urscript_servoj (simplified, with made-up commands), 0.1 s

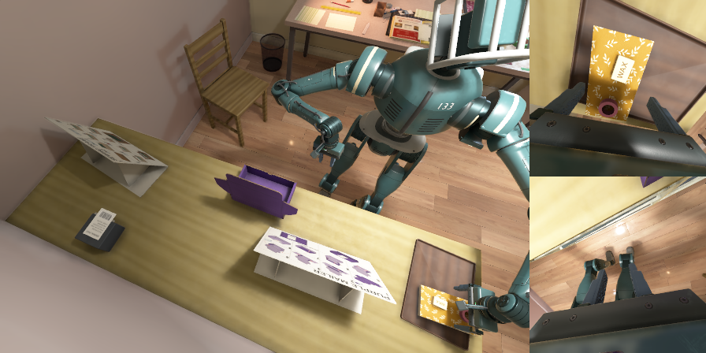R joints 39 59 -48 139 74 -97 70, 297 -190 130, 1 15 -99, -1 -99 -15, 39. L joints 75 51 -83 59 85 -81 -69, 552 433 82, 0 0 -100, -97 -22 0, 110. Torso joints 435. Base. Camera 866 -125 1007, -38 -25 -89, -53 85 -2
right: servoj([0.6841, 1.0217, -0.8357, 2.4261, 1.2838, -1.6909, 1.2149])
right: rq_move(164)
left: servoj([1.3134, 0.8852, -1.4541, 1.0306, 1.4752, -1.4115, -1.2032])
left: rq_move(0)
set_torso([0.435])
set_base([0.000, 0.000, 0.0000])

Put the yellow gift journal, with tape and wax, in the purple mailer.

left: servoj([1.3029, 0.8687, -1.4533, 1.0019, 1.4738, -1.3999, -1.2158])
